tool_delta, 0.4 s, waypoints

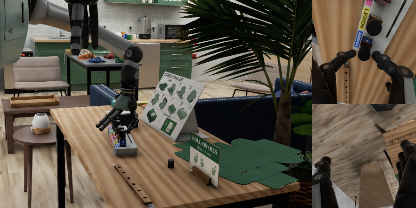R -162 68 854, 0 100 0, -5 0 100, 126, tips 0 -75 145, 23 74 147, 0 74 147, -23 74 147. L -120 463 1522, -10 99 -4, 90 11 43, 30, tips 0 25 144, 23 -102 130, 0 -23 147, -23 -101 130. Base. Camera 566, 1 22 97, 100 -3 0

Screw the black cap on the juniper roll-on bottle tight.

R500500500500500500500t500500500i500500500m500500500r500500500 L501500500501489392501t500500500i500499499m500501500r500499499 B500500500
